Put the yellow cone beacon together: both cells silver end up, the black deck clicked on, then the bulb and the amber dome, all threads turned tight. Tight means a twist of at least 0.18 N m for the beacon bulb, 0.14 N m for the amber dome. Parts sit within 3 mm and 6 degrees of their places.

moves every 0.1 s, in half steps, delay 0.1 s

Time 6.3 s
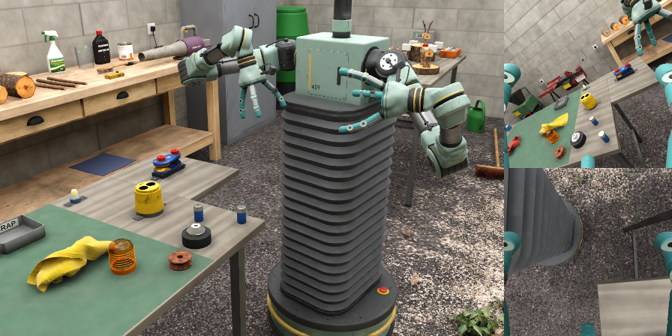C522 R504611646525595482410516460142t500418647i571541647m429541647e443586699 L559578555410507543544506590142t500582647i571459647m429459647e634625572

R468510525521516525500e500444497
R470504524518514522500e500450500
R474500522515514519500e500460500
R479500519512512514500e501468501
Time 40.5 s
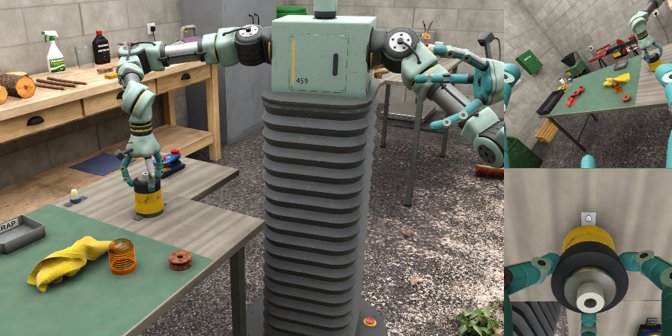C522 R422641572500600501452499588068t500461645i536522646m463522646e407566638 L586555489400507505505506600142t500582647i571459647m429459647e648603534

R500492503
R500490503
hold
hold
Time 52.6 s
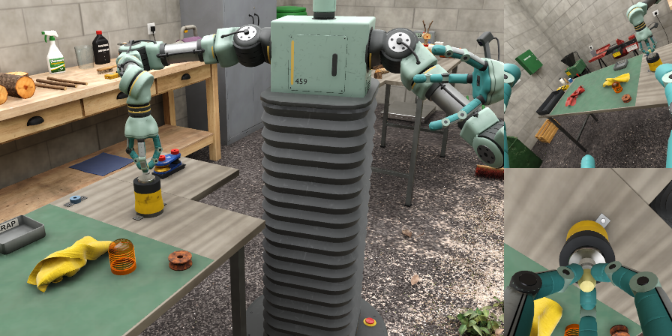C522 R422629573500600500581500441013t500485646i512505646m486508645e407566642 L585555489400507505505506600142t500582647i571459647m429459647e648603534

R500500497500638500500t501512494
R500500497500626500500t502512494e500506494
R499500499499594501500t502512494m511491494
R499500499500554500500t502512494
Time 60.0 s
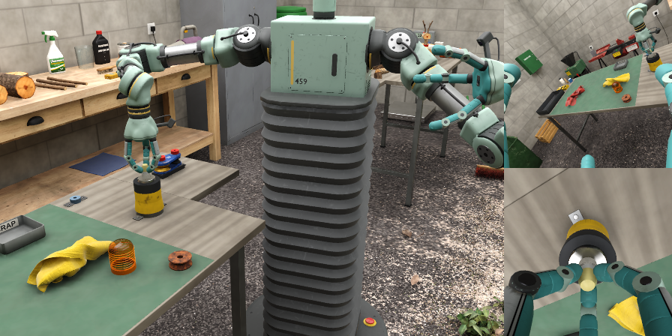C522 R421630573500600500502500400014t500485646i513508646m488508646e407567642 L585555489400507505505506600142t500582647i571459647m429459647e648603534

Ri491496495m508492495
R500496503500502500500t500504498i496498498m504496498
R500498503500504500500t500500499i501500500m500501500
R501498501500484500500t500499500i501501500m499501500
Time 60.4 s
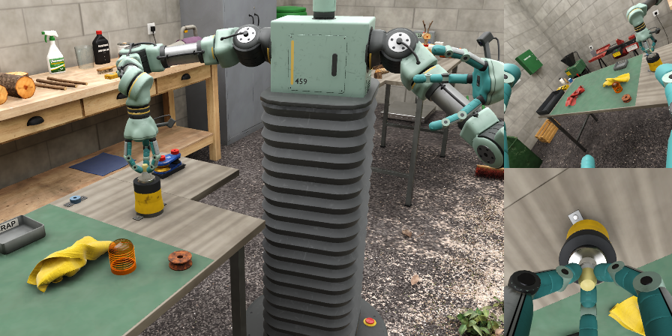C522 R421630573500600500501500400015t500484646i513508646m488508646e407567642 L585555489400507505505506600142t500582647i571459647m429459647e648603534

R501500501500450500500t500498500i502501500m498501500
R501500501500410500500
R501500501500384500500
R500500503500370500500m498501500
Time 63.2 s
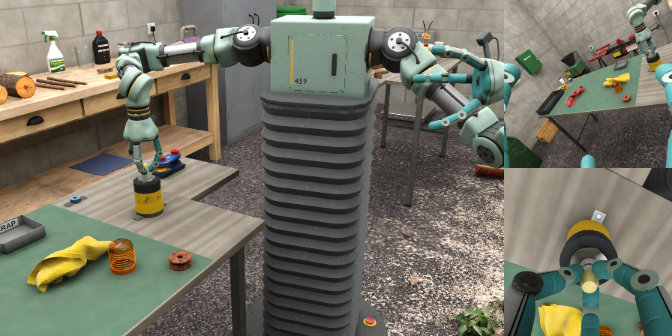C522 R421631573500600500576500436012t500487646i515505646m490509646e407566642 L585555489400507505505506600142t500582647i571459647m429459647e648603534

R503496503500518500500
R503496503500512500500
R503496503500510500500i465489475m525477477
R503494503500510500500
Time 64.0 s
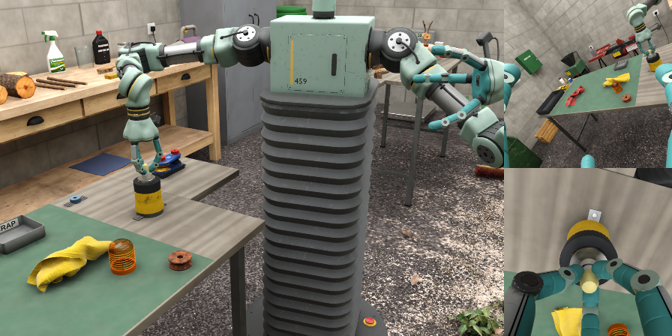C522 R421631573501600500566500425012t500487646i515505646m490509646e407566642 L585555489400507505505506600142t500582647i571459647m429459647e648603534

Rt501524485i464491475m524475477
hold
hold
Rt501524485i463491475m524474477
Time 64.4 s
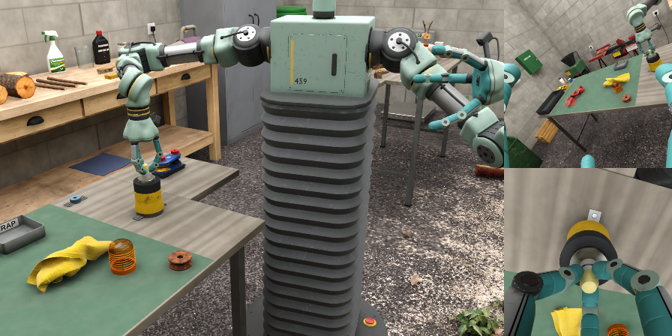C522 R421631573501600500567500425012t500487646i514505646m490509646e407566642 L585555489400507505505506600142t500582647i571459647m429459647e648603534

Rt501517490i471492482m520480483
Rt500510495i484495492m511490493
Rt500499500i500500501m501500500
Rt500499500i501501500m499501500
Rt500498500i502502500m498501500
Rt500497499i503502499m497501499
Rt500492499i507506499m491504499
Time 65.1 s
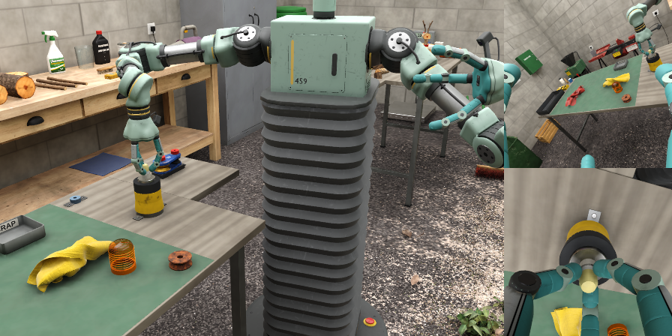C522 R421630573501600500566500425018t500484646i516506647m487511647e407566642 L585555489400507505505506600142t500582647i571459647m429459647e648603534

Rt500486500i513510500m483507500
Rt500481501i519513501m478510501
Rt500478502i522514501m476512501
Rt500475501i523515500m476513500
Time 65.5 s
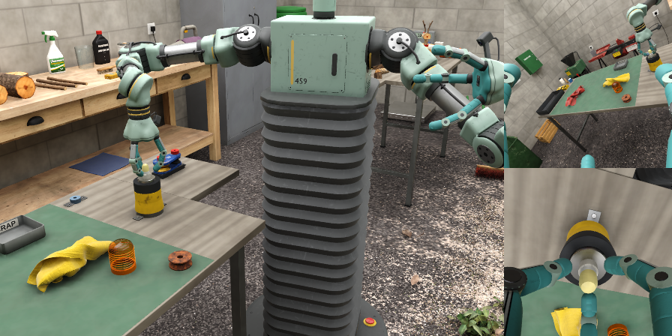C522 R421631573501600500566500425048t500469646i528515647m472517647e407566642 L585555489400507505505506600142t500582647i571459647m429459647e648603534

Rt500474500i524515499m476513499
Rt500470499i524514499m476513499
Rt500475500i521512500m480512500
hold
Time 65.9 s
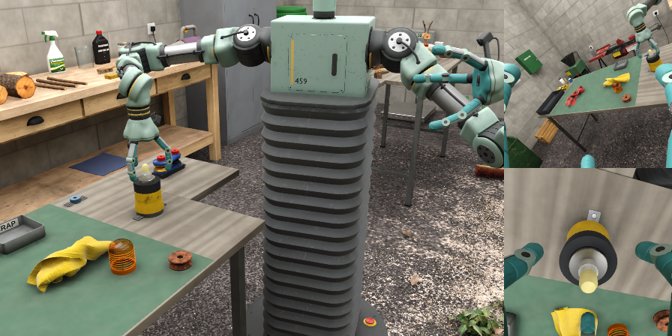C522 R421631573501600500566500425116t500435648i558533647m442533647e407566642 L585555489400507505505506600142t500582647i571459647m429459647e648603534

Rt500494500i505503500m494504500
Rt500496499
hold
R500490500499498501500t500509500i494497500m506496500
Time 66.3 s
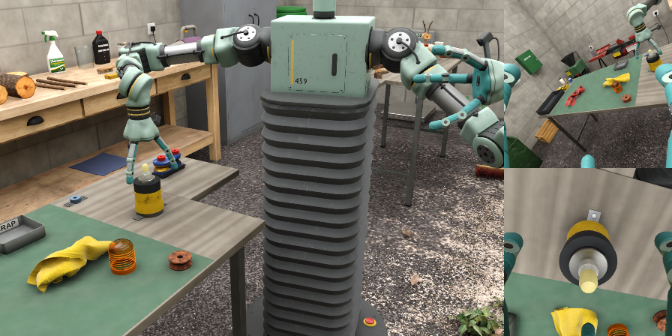C522 R421631573501600500566500425142t500419647i571541647m429541647e407566642 L585555489400507505505506600142t500582647i571459647m429459647e648603534

R501470496499492501500t500513500i490494500m511493500
R501458484496478504500t500511499m509495499
R502462463493450507500t500507499i492495499m508495499
R503482442489422512500t500505500i492495499m509495500
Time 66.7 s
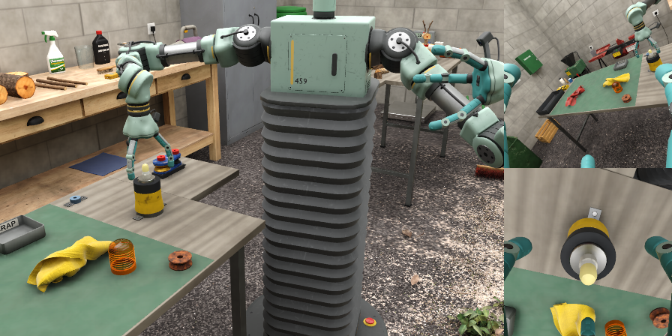C522 R421627572500600500570500428125t500430647i561535648m439535647e407566641 L585555489400507505505506600142t500582647i571459647m429459647e648603534

R502500428489404517500t500505500i491495499m510494500
R502510422489398520500t500506500i490495500m510494500
R502514422492396523500t500507500i490494500m510494500
R502514422494396524500t500507500i491495500m509495500
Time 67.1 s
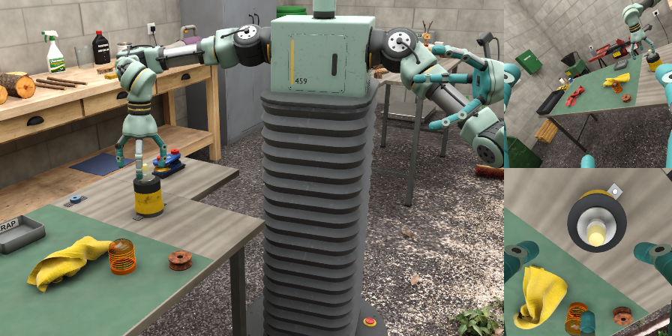C522 R421626560493599492595504470104t500437647i551529647m450529647e407569634 L585555489400507505505506600142t500582647i571459647m429459647e648603534

R502516425495398528500t500508500i496498500m504498500
R501514424497398530500t500508500i496498500m504498500
R501514424500400533500t500508500i496497500m504498500
R500514421505398530500t500508500i496497500m504498500
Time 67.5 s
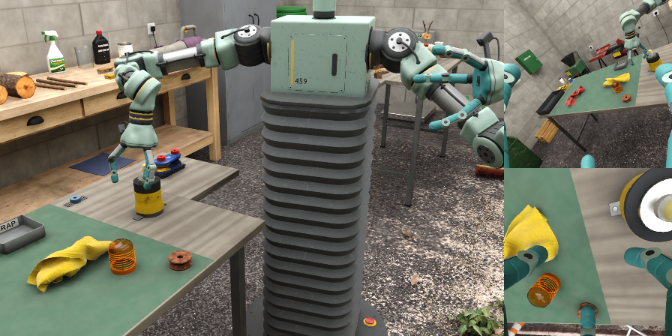C522 R421629547486597482594519529086t500447647i543525647m457525647e407572624 L585555489400507505505506600142t500582647i571459647m429459647e648603534

R500516421512398525500t500504500i496497500m504498500
R499516419520398519500t500499500i501501500m499501500
R499516419526398513500t500498500
R499514419529398508500
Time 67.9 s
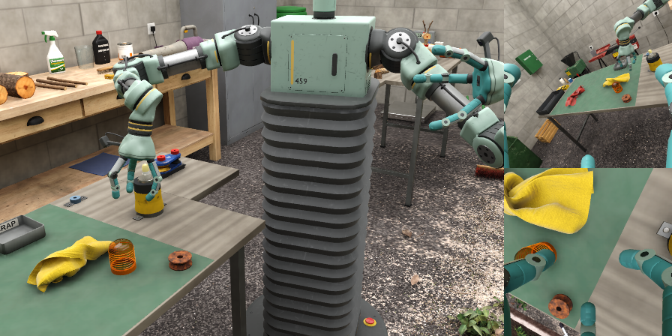C522 R420632531483596479551526582077t500452647i540523647m460523647e410573609 L585555489400507505505506600142t500582647i571459647m429459647e648603534

R499512419528398505500
R500512421526398502500m499500500
R499512419524396501500
R498514421523396496500
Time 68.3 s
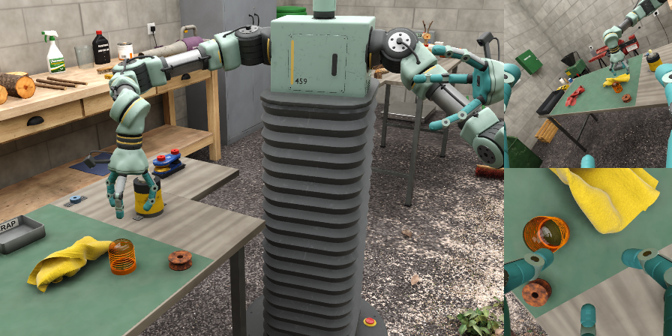C522 R420635518490599487501513599079t500452647i541524647m459524647e414571596 L585555489400507505505506600142t500582647i571459647m429459647e648603534

R499512422521398495500
R498512429517406494500
R500508442513424495500
R499506460507444496500
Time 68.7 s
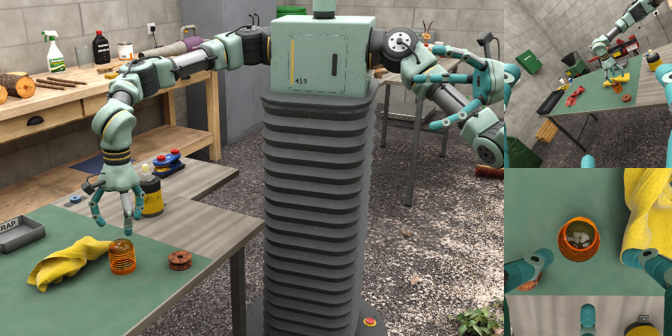C522 R420637505498600497445502584080t500452647i541524647m459524647e424568578 L585555489400507505505506600142t500582647i571459647m429459647e648603534

R499500480
R498498496501486499500
hold
hold
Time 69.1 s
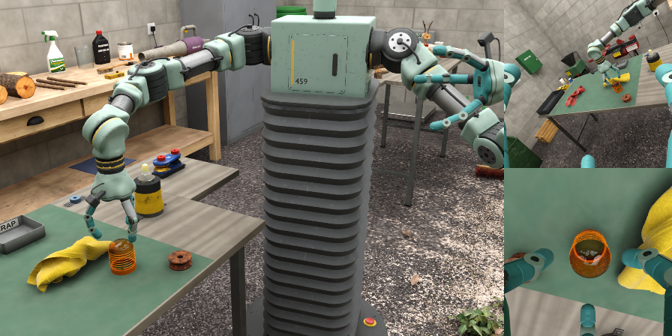C522 R420638499500600500427500568080t500452647i541524647m459524647e430568569 L586555489400507505505506600142t500582647i571459647m429459647e648603534

hold
R499514504t500501500i499499500m501500500
R497530506t500505499i494497499m506497499
R497550509t500503500i497499500m503499500
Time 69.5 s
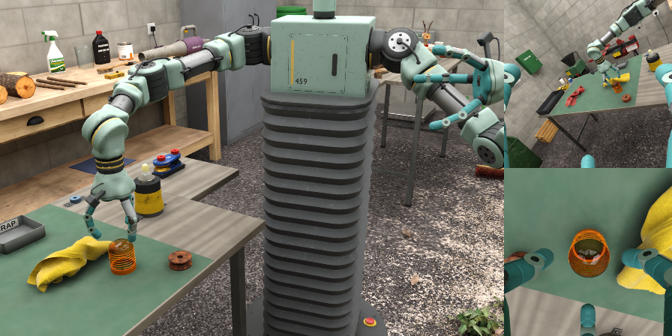C522 R420639499500600500426500567079t500452647i541524647m459524647e431568569 L586555489400507505505506600142t500582647i571459647m429459647e648603534

R497558509t500504500i496498500m504497500
R499556507t500500501i501500500m499500500
R499546504i501500500
R502534504t500499500
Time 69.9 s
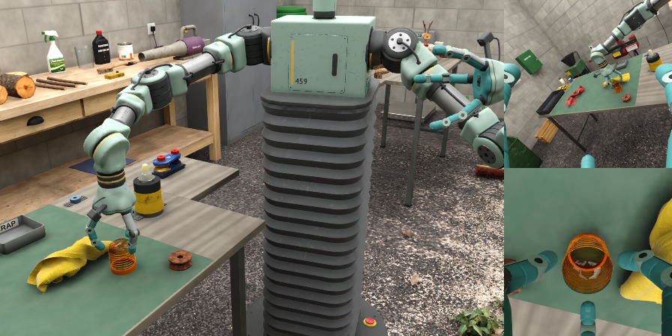C522 R420648500500600501426500568070t500456647i537522646m463521647e433573568 L586555489400507505505506600142t500582647i571459647m429459647e648603534

R502526504t500505499i496498500m504498500
hold
Rt500505500i496498500
R500498503t500504500i496498500m504498500
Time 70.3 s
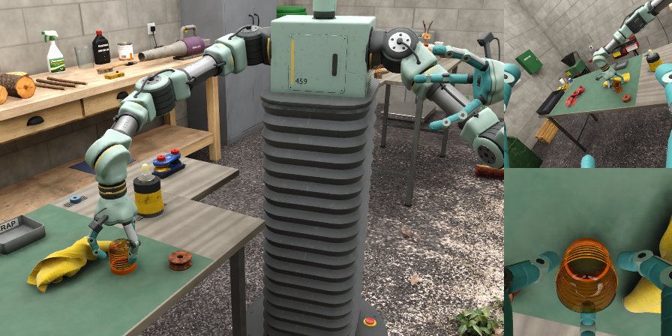C522 R420654500500600501426500568066t500459646i536521646m464521646e435577567 L586555489400507505505506600142t500582647i571459647m429459647e648603534

Rt500504500i496498500m504498500
Rt500505500i496498500m504498500
Ri496498500m504497500
Rt500499500i501500500m504497500
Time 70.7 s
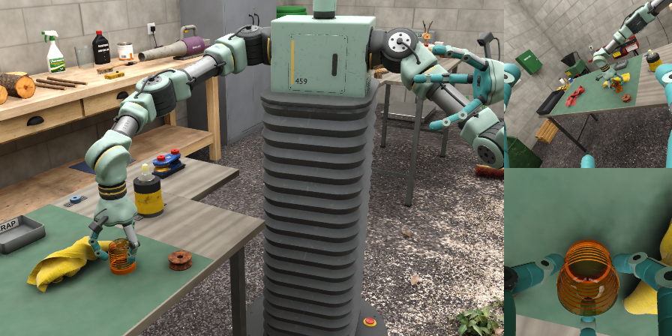C522 R419654500500600500426500568057t500464646i531519646m469518647e435577567 L586555489400507505505506600142t500582647i571459647m429459647e648603534

Rt500501500i500499500m500499500
Rt500505499i494496499m505497499
Rt500510498i488493497m510495497
Rt500512497i485491495m514492495
R502494504
R502476504
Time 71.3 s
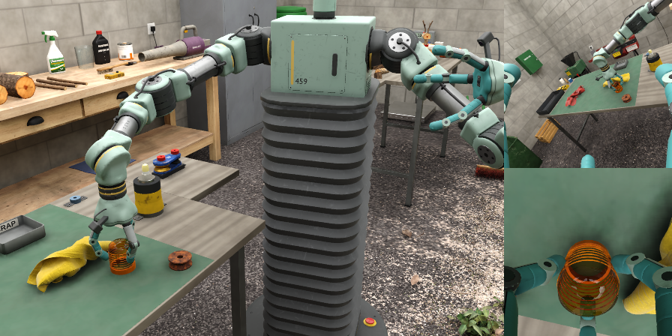C522 R419654500500600500426500568052t500466647i530518646m471517646e435577567 L586555489400507505505506600142t500582647i571459647m429459647e648603534

R500452506
R500420511499496501500
R502400521500488500500
R501394545500472500500
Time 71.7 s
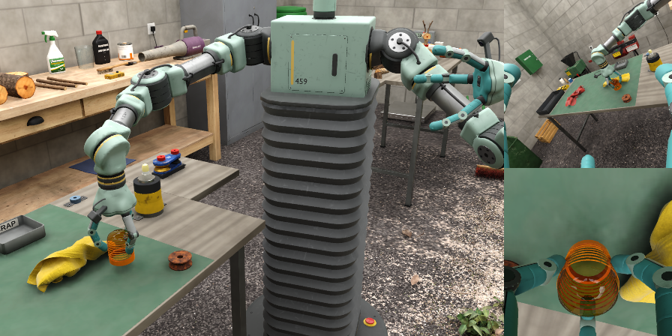C522 R420646500500600500426500567052t500466647i530518646m471516646e432573569 L586555489400507505505506600142t500582647i571459647m429459647e648603534

R502402571500456500500
R500422599500438500500
R502442615501426499500
R502456626501418499500
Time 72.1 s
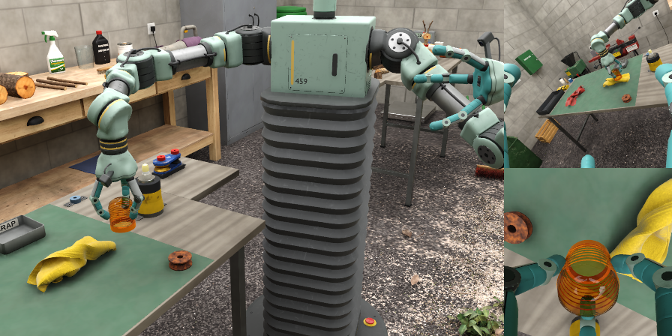C522 R420629515499600500408499539052t500466647i530518646m471516646e418561586 L586555489400507505505506600142t500582647i571459647m429459647e648603534

R504460627501416499500
R504460627501416499500
R502460626501416499500
R502460626501416499500
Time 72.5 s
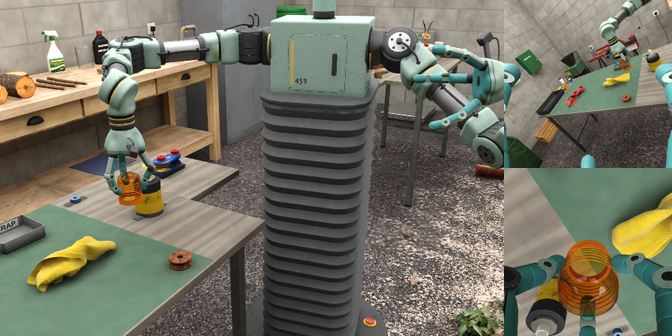C522 R420624533499600500400499497052t500466647i530517646m471516646e411556601 L585555489400507505505506600142t500582647i571459647m429459647e648603534

R502460626501416499500
R504460627501416499500
R504462624501418499500
R503466616501424499500
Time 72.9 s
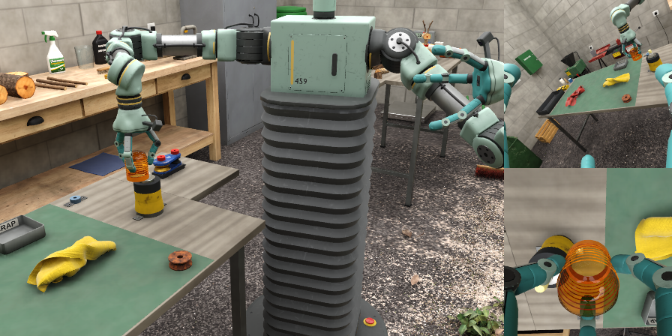C522 R421617555500600499414499450052t500466647i530517646m471516646e406552621 L585555489400507505505506600142t500582647i571459647m429459647e648603534

R503472602501432499500
R504488575503450500500
R503502549501466501500
R502508524
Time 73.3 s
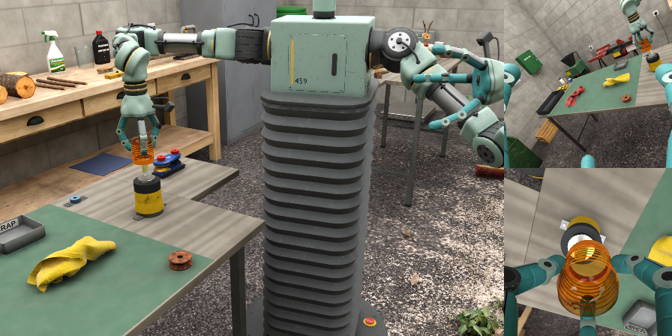C522 R421613571500600500438500422052t500466647i530517646m471516646e406552639 L585555489400507505505506600142t500582647i571459647m429459647e648603534

R500504511500492500500
R500498503501498499500
hold
hold
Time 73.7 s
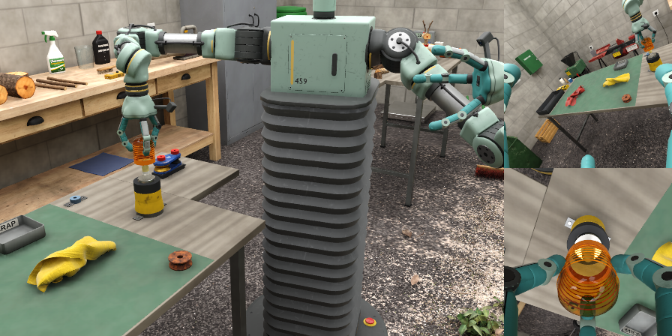C522 R421615573500600500442500418052t500466647i530517646m471516646e406553642 L585555489400507505505506600142t500582647i571459647m429459647e648603534

R500502503500494500500
R499508501499488501500
R500518503
R500528503m513494496
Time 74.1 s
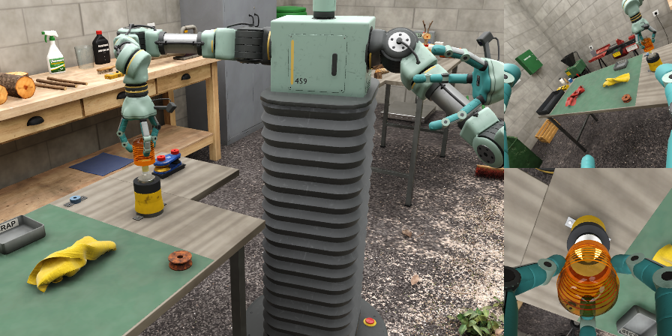C522 R421615573500600500446500416052t500466647i530517646m471516646e406553642 L585555489400507505505506600142t500582647i571459647m429459647e648603534

R501536501500498500500
R501540501
R501538501
R500536503
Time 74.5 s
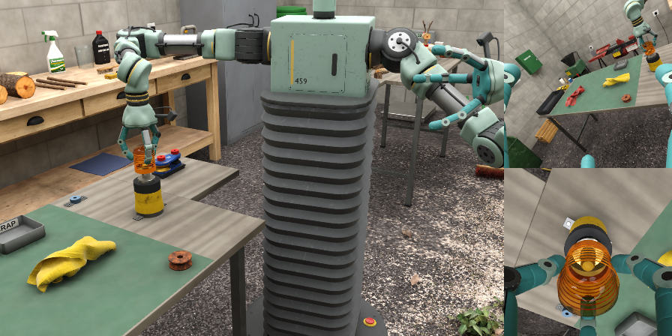C522 R421622573500600500447500415052t500466647i530517646m471517646e406554641 L585555489400507505505506600142t500582647i571459647m429459647e648603534

R500528503
R500520503500506500500
R503510503500534500500
R503502503500570500500
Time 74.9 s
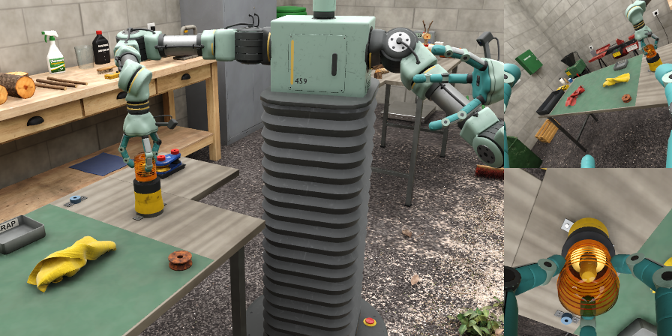C522 R421627573500600500446500416052t500466647i530517646m471517646e406555641 L585555489400507505505506600142t500582647i571459647m429459647e648603534

R501498501499606501500
R500500503499628501500
R501500501499638501500
R501500501500642500500
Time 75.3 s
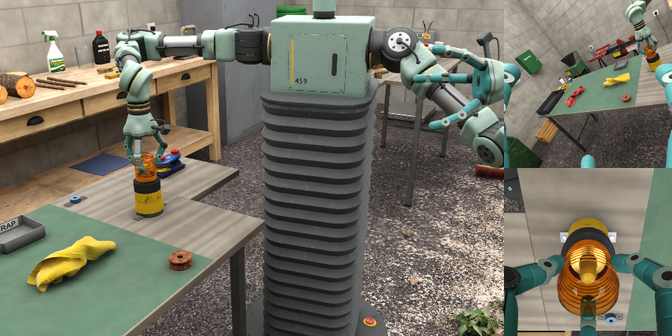C522 R421627573500600500408500462052t500466647i530517646m471517646e406556641 L585555489400507505505506600142t500582647i571459647m429459647e648603534

R501500501500642500500
R501498501500642500500
R501500501499642501500
R501500501499642501500e497498494
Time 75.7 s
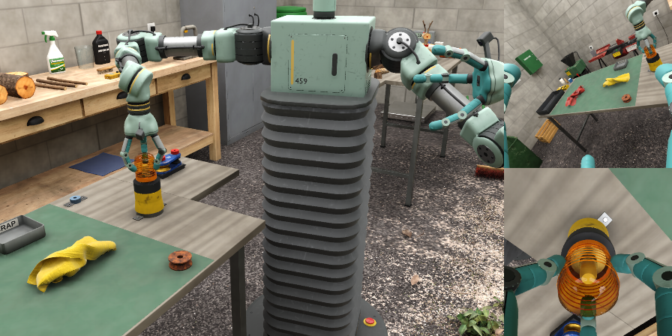C522 R421627573500600500410500543052t500466646i530517646m471517646e406557641 L585555489400507505505506600142t500582647i571459647m429459647e648603534

R501500501499642501500
R501498501500642500500
R500500500500642500500
R500500500500644500500i485493495m512492496
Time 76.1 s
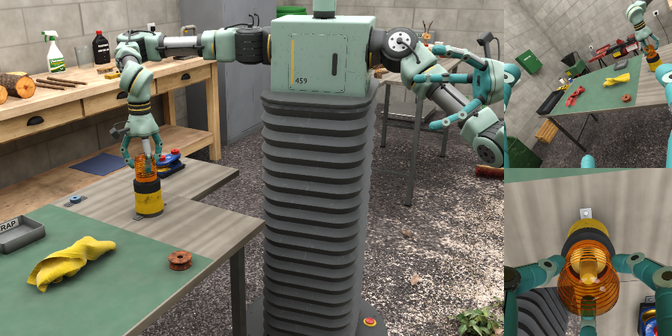C522 R422627573500600500471500596052t500466646i530517646m472517646e406557641 L585555489400507505505506600142t500582647i571459647m429459647e648602534

R500500500500644500500
R500498500500642500500
R500498500500642500500
R500500500500642500500
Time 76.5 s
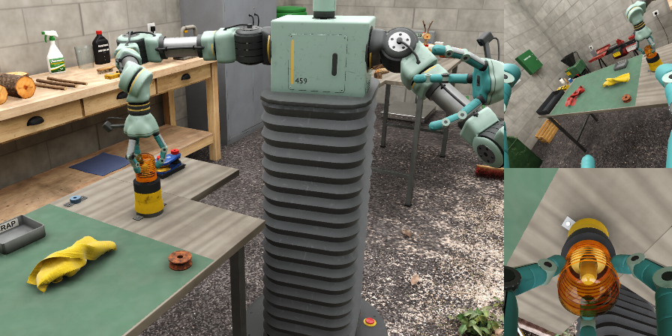C522 R421628573500600500551500586052t500466646i530518646m471517646e406558641 L585555489400507505505506600142t500582647i571459647m429459647e648603534

R500500500500642500500
R499500501500642500500
R499498501501642501500e497498494
R499498501501644501500
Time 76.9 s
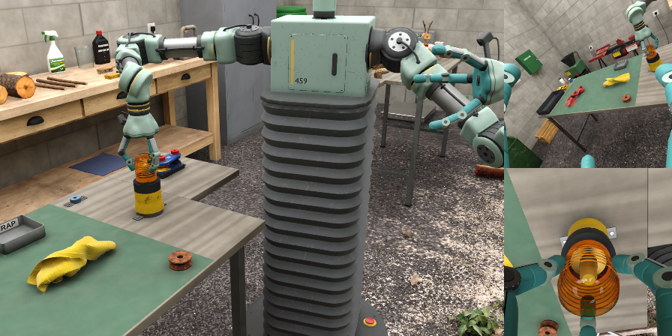C522 R421628572500600500598500520052t500466646i530518646m471517646e406559641 L585555489400507505505506600142t500582647i571459647m429459647e648603534

R499498501500644500500
R500500503500642500500
R500500503500642500500
R500500503500640500500
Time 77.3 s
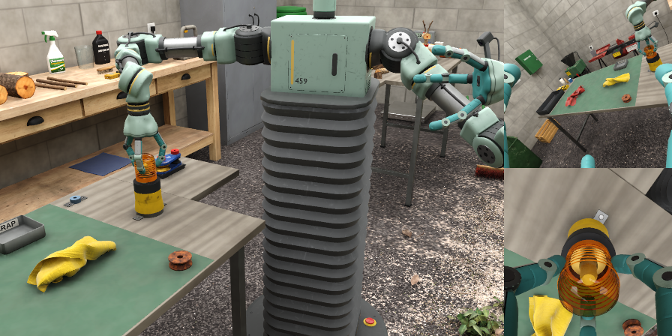C522 R421628572500600500580500440052t500466646i530518646m471517646e406559641 L585555489400507505505506600142t500582647i571459647m429459647e648603534

R500498503500632500500
R500498503500614500500
R500498503500576500500
hold
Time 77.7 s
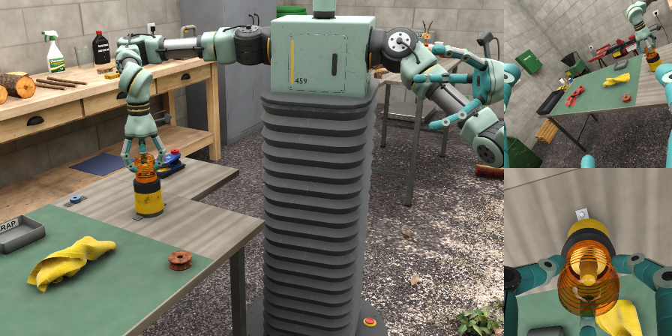C522 R421628573500600500514500401052t500466646i530518646m471517646e406560641 L585555489400507505505506600142t500582647i571459647m429459647e648603534

R500498500500512500500
hold
hold
R501498501500504500500t500508498i489494497m510495497
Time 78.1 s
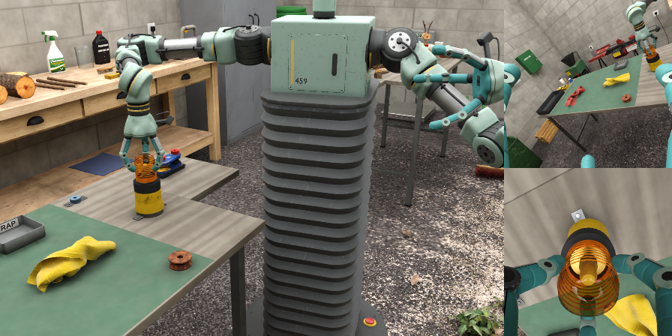C522 R421628573500600500508500400052t500466646i530518646m471516646e406560641 L585555489400507505505506600142t500582647i571459647m429459647e648603534

R501498501500500500500t500503499i496498499m503498499
R503498503500470500500t500499500i500501500m499500500
R503498503500432500500t500498500i502501500m498501500
R502498504500392500500t500497500i503502500m498502500
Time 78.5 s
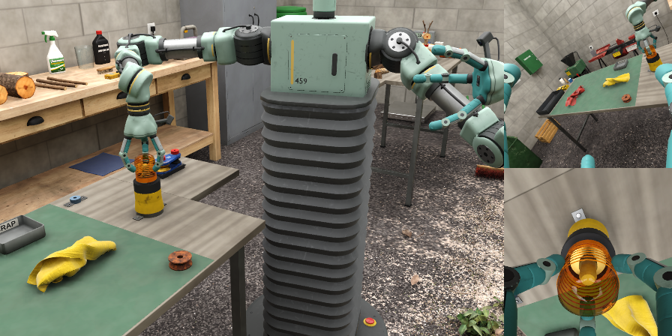C522 R421628572500600500516500401055t500464647i531519647m469517646e406560641 L585555489400507505505506600142t500582647i571459647m429459647e648603534

R500498503500370500500t500496500i504502500m497503500
R500498503500360500500m496503500e497492494
R501498501500356500500t500498500m497502500
R501496501499356499500
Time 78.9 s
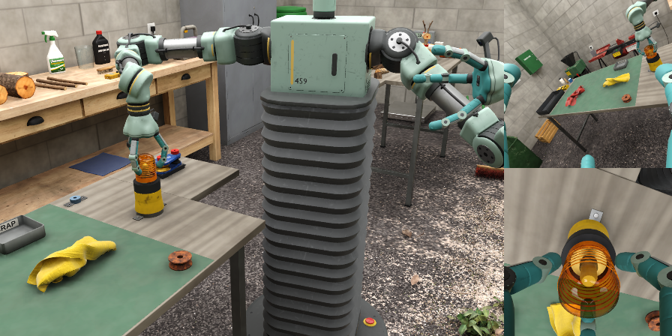C522 R421628573500600500578500438064t500460647i535520647m466520646e406559641 L585555489400507505505506600142t500582647i571459647m429459647e648603534

R501496501500356500500
R501498501500356500500
R501498501500354500500
R501498501500354500500
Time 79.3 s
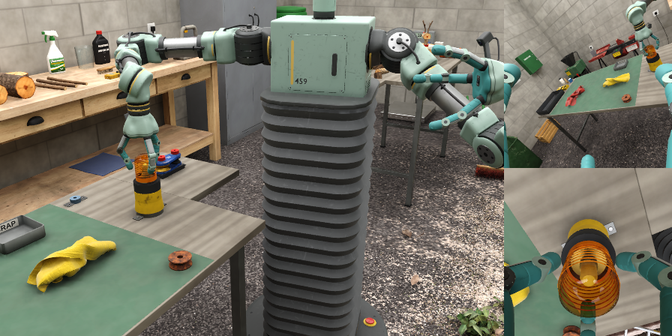C522 R421628573500600500598500518065t500460647i535521647m465520646e406558641 L585555489400507505505506600142t500582647i571459647m429459647e648603534

R500498503500354500500
R500498503500356500500
R501498501500356500500
R501496501500356500500e498492493
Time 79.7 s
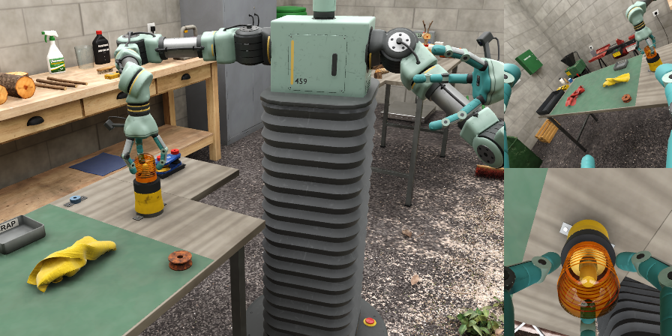C522 R421628573500600500551500586065t500460647i535521647m465520646e406558641 L585555489400507505505506600142t500582647i571459647m429459647e648603534

R501496501500354500500
R501496501500354500500
R501498501500354500500
R503500503500356500500
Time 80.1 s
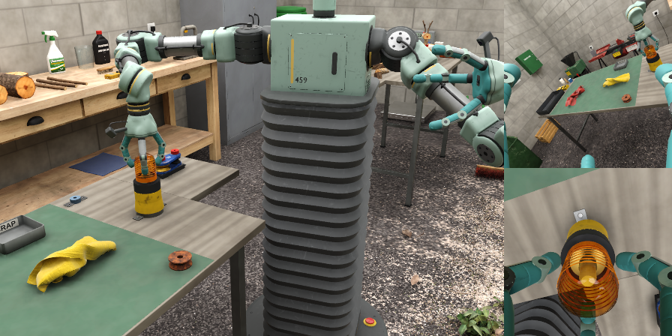C522 R421628573500600500469500595065t500460647i535521647m465520646e406557641 L585555489400507505505506600142t500582647i571459647m429459647e648602534

R500498503500356500500
R500498503500356500500
R500496503500354500500
R501498501501354499500
